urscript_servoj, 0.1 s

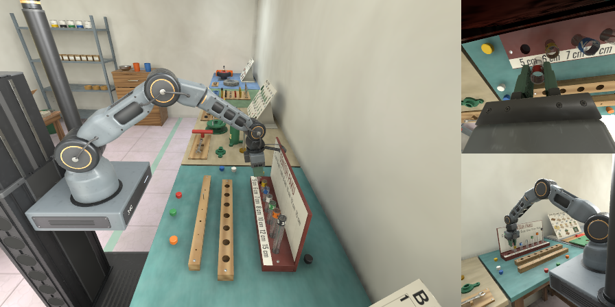R joints -14 49 75 -3 46 17, 635 131 889, 17 0 -99, -1 -100 0, 21. Torso joints 493. Base. Camera 496 -596 1388, 3 87 -50, 100 -2 2
servoj([-0.2386, 0.8589, 1.3117, -0.0606, 0.8055, 0.2910])
rq_move(197)
set_torso([0.493])
set_base([0.000, 0.000, 0.0000])

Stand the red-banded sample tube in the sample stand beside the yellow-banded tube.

servoj([-0.2694, 0.9602, 1.1636, -0.0619, 0.8480, 0.3196])
rq_move(209)
